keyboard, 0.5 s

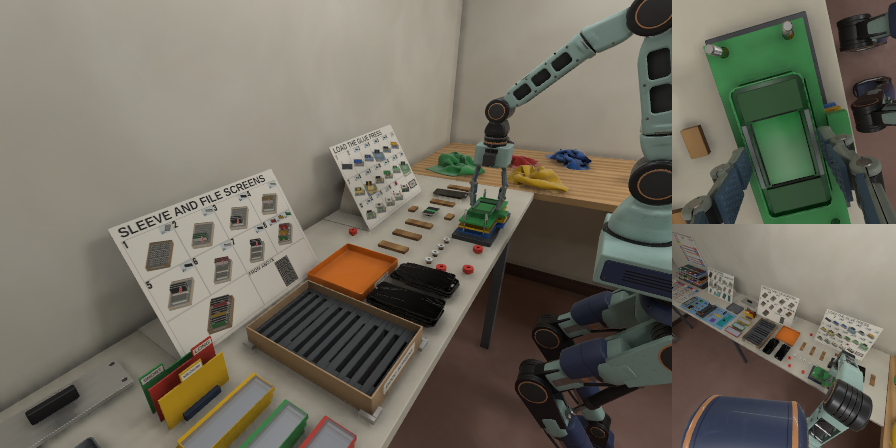R 456 449 1042, 0 100 0, 81 1 -59, 65. Base. Camera 1360, -2 44 90, 100 5 0

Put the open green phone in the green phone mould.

> f5 x5
